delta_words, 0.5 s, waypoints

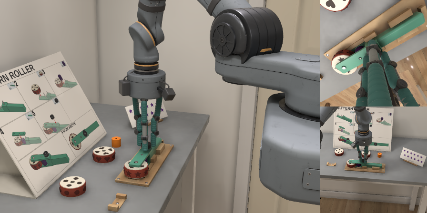R -33 454 1051, 0 100 0, 11 0 99, 26. Camera 519, 0 32 95, 100 -1 0

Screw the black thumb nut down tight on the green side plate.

R right 0 cw 61 close 6
